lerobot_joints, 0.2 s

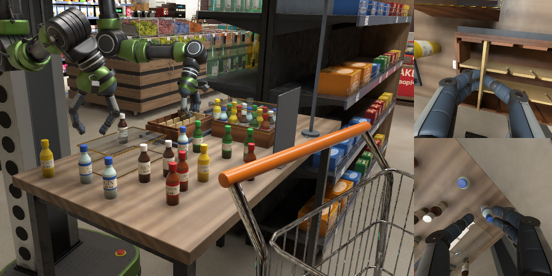R joints 22 -5 116 27 -93 124, 423 -323 1004, -12 -10 -99, -76 -63 16, 32, tips 0 -25 146, 12 24 147, -12 24 147. L joints 7 -3 96 30 -102 76, 436 235 903, 3 16 -99, -18 -97 -16, 0, tips 0 7 144, 12 -8 147, -12 -8 146. Torso joints 788. Base. Camera 1004 -1033 1283, -35 88 -32, 93 37 3
{"right_j1.pos": 21.5, "right_j2.pos": -5.5, "right_j3.pos": 115.7, "right_j4.pos": 26.8, "right_j5.pos": -93.3, "right_j6.pos": 124.3, "right_grip.pos": 25, "right_thumb_x.pos": 0.0, "right_thumb_y.pos": -25.1, "right_thumb_z.pos": 145.8, "right_index_x.pos": 11.5, "right_index_y.pos": 23.9, "right_index_z.pos": 146.6, "right_middle_x.pos": -11.5, "right_middle_y.pos": 23.9, "right_middle_z.pos": 146.6, "left_j1.pos": 7.5, "left_j2.pos": -2.9, "left_j3.pos": 96.3, "left_j4.pos": 29.7, "left_j5.pos": -101.5, "left_j6.pos": 76.1, "left_grip.pos": 0, "left_thumb_x.pos": 0.0, "left_thumb_y.pos": 6.7, "left_thumb_z.pos": 144.3, "left_index_x.pos": 11.5, "left_index_y.pos": -7.9, "left_index_z.pos": 146.6, "left_middle_x.pos": -11.5, "left_middle_y.pos": -8.3, "left_middle_z.pos": 146.0, "t1.pos": 788.0, "forward.pos": 0.0, "left.pos": 0.0, "turn_left.pos": 0.0}

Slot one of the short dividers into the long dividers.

{"right_j1.pos": 21.5, "right_j2.pos": -5.5, "right_j3.pos": 115.7, "right_j4.pos": 26.8, "right_j5.pos": -93.3, "right_j6.pos": 124.3, "right_grip.pos": 26, "right_thumb_x.pos": 0.0, "right_thumb_y.pos": -25.3, "right_thumb_z.pos": 145.8, "right_index_x.pos": 11.5, "right_index_y.pos": 24.5, "right_index_z.pos": 146.5, "right_middle_x.pos": -11.5, "right_middle_y.pos": 24.5, "right_middle_z.pos": 146.5, "left_j1.pos": 7.4, "left_j2.pos": -2.9, "left_j3.pos": 94.9, "left_j4.pos": 29.6, "left_j5.pos": -100.2, "left_j6.pos": 75.3, "left_grip.pos": 0, "left_thumb_x.pos": 0.0, "left_thumb_y.pos": -15.2, "left_thumb_z.pos": 131.5, "left_index_x.pos": 11.5, "left_index_y.pos": 12.8, "left_index_z.pos": 135.9, "left_middle_x.pos": -11.5, "left_middle_y.pos": 10.6, "left_middle_z.pos": 136.0, "t1.pos": 788.1, "forward.pos": 0.0, "left.pos": 0.1, "turn_left.pos": 0.0}
